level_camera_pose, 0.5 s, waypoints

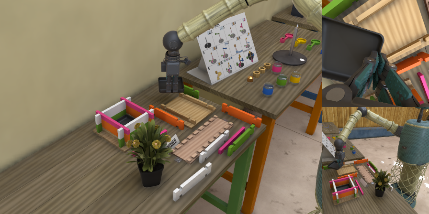R 52 795 1304, 0 100 0, 5 0 -100, 2. Base. Camera 911, 0 57 82, 100 0 0
R513699576500600500505500400002 B500500500

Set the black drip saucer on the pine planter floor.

R534702566501600500559500419000
